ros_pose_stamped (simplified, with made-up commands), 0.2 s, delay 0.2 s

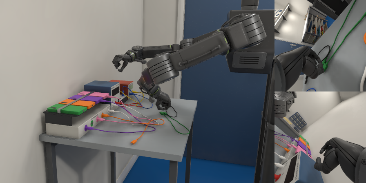R 665 -123 1029, 33 54 -77, 17 77 61, 7, tips 15 26 90, 15 53 92, 6 36 62, -9 34 55, -18 33 50. L 405 -73 848, 18 -38 -91, 87 50 -3, 0, tips 14 -37 91, 15 -46 93, 5 -36 62, -8 -34 55, -18 -33 50. Base. Camera 178 1184 1255, 27 -93 -24, -96 -28 1
right_pose: {position: {x: 0.6647, y: -0.1231, z: 1.0292}, orientation: {x: 0.137, y: 0.931, z: 0.310, w: 0.133}}
right_gripper: {position: 0.0065}
right_thumb: {thumb_x: 0.0147, thumb_y: 0.0256, thumb_z: 0.0904}
right_index: {index_x: 0.0147, index_y: 0.0530, index_z: 0.0918}
right_middle: {middle_x: 0.0056, middle_y: 0.0364, middle_z: 0.0623}
right_ring: {ring_x: -0.0085, ring_y: 0.0341, ring_z: 0.0552}
right_little: {little_x: -0.0183, little_y: 0.0332, little_z: 0.0496}
left_pose: {position: {x: 0.4045, y: -0.0729, z: 0.8480}, orientation: {x: 0.486, y: 0.847, z: -0.122, w: 0.178}}
left_gripper: {position: 0.0000}
left_thumb: {thumb_x: 0.0143, thumb_y: -0.0368, thumb_z: 0.0910}
left_index: {index_x: 0.0154, index_y: -0.0464, index_z: 0.0926}
left_middle: {middle_x: 0.0055, middle_y: -0.0361, middle_z: 0.0621}
left_ring: {ring_x: -0.0085, ring_y: -0.0340, ring_z: 0.0553}
left_little: {little_x: -0.0176, little_y: -0.0328, little_z: 0.0504}
base: {forward: 0.0000, left: 0.0000, turn_left: 0.000}

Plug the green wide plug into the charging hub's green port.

right_pose: {position: {x: 0.6648, y: -0.1231, z: 1.0290}, orientation: {x: 0.137, y: 0.931, z: 0.311, w: 0.134}}
right_gripper: {position: 0.0066}
right_thumb: {thumb_x: 0.0144, thumb_y: 0.0258, thumb_z: 0.0909}
right_index: {index_x: 0.0145, index_y: 0.0536, index_z: 0.0921}
right_middle: {middle_x: 0.0056, middle_y: 0.0365, middle_z: 0.0620}
right_ring: {ring_x: -0.0085, ring_y: 0.0341, ring_z: 0.0553}
right_little: {little_x: -0.0182, little_y: 0.0332, little_z: 0.0493}
left_pose: {position: {x: 0.4076, y: -0.0803, z: 0.8451}, orientation: {x: 0.482, y: 0.849, z: -0.122, w: 0.178}}
left_gripper: {position: 0.0056}
left_thumb: {thumb_x: 0.0137, thumb_y: -0.0233, thumb_z: 0.0904}
left_index: {index_x: 0.0139, index_y: -0.0553, index_z: 0.0912}
left_middle: {middle_x: 0.0055, middle_y: -0.0361, middle_z: 0.0623}
left_ring: {ring_x: -0.0085, ring_y: -0.0340, ring_z: 0.0549}
left_little: {little_x: -0.0176, little_y: -0.0328, little_z: 0.0494}
base: {forward: 0.0000, left: 0.0001, turn_left: 0.000}
